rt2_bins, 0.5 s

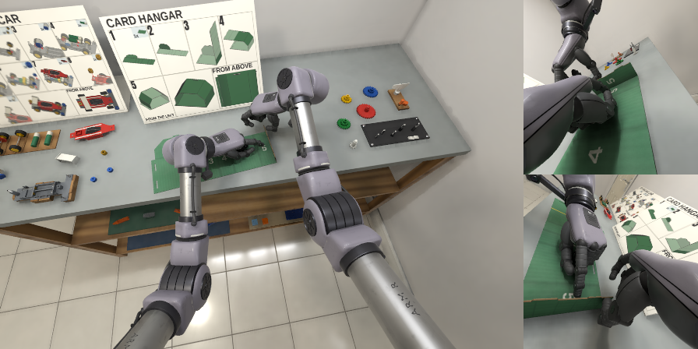R 679 -23 813, 3 10 -99, 33 94 11, 21, tips 18 22 107, 23 74 110, 5 44 75, -11 40 66, -27 38 59. L 607 30 764, 13 -37 -92, -49 78 -38, 0, tips 33 -78 94, 26 -110 121, 5 -40 64, -11 -37 59, -27 -36 55. Base. Head -3 64. Camera 222 -3 1401, 44 -2 -90, -5 -100 0

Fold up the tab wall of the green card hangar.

0 132 112 128 128 128 128 194 127 126 129 128 128 128 128 128 128 128 128 128 128 128 128 128 128 128 128 128 128 255 128 128 128 128 128 127 128 128 128 128 128 128 128 128 128 128 128 128 128 128
